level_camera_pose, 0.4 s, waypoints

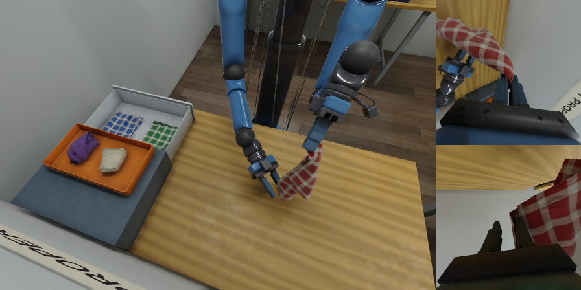R 179 725 264, 45 25 -86, 88 0 47, 32. L 215 467 291, -42 67 -61, -23 -73 -64, 10. Base. Camera 885, -3 84 54, 100 4 0
R545681316545525414588500547032 L554617323458567439477427436010 B500500500

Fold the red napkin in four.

R545681316545525414588500547026 L554617323458567439477427436008
